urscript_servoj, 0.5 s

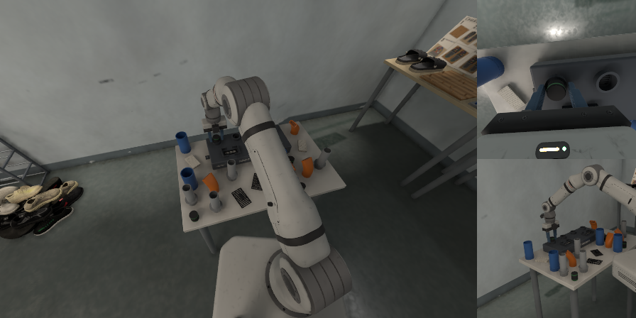R joints -28 55 72 0 53 9, 651 309 83, 0 -1 -100, 33 -94 1, 46. Torso joints 448. Base. Camera -1 155 753, 62 4 -79, 6 -100 0
servoj([-0.4836, 0.9545, 1.2616, -0.0078, 0.9270, 0.1550])
rq_move(148)
set_torso([0.448])
set_base([0.000, 0.000, 0.0000])

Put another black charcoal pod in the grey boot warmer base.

servoj([-0.5086, 0.7995, 1.3459, -0.0026, 1.0043, 0.1625])
rq_move(134)
set_base([0.000, 0.000, -0.0001])
